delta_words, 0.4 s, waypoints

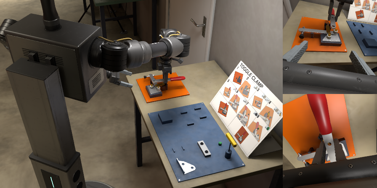R 116 1135 1576, 0 100 0, 16 0 -99, 22. L -88 1121 1560, 91 41 6, 6 0 -100, 110. Camera 2086, -1 62 79, 100 2 0

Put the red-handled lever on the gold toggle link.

R left 13 down 4 away 15 ccw 6 close 12 L near 1
